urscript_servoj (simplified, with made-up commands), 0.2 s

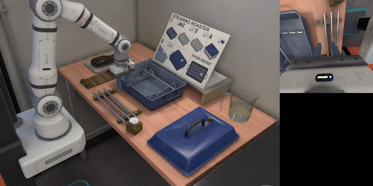R joints 5 6 128 0 47 -95, 430 -34 1015, -1 0 -100, -100 0 1, 34. Torso joints 504. Base. Camera -194 -1014 1781, 49 66 -57, 80 -60 -2
servoj([0.0925, 0.1069, 2.2288, 0.0034, 0.8135, -1.6626])
rq_move(175)
set_torso([0.504])
set_base([0.000, 0.000, 0.0000])

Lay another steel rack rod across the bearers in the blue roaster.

servoj([0.0627, 0.1413, 2.2548, 0.0037, 0.7534, -1.6331])
rq_move(189)
